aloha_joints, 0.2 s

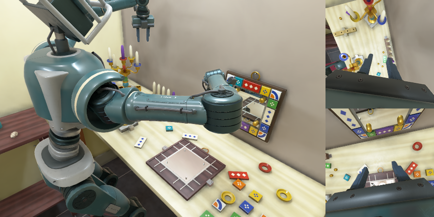R joints 114 65 -119 111 -100 62 45, 505 -313 213, 41 3 -91, 5 -100 -1, 67. L joints 124 33 -103 77 103 -105 -77, 522 237 419, 10 19 -98, 89 -45 1, 39. Torso joints 406. Base. Camera -180 -712 707, 57 63 -53, 75 -66 1
[2.166, 0.580, -1.799, 1.340, 1.806, -1.840, -1.341, 0.36, 1.990, 1.140, -2.077, 1.933, -1.750, 1.075, 0.791, 0.61, 0.406, 0.000, 0.000, 0.000]

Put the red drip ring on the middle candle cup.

[2.166, 0.578, -1.799, 1.338, 1.806, -1.841, -1.342, 0.36, 1.951, 1.148, -2.108, 1.808, -1.802, 1.062, 0.888, 0.61, 0.405, 0.000, 0.000, 0.000]
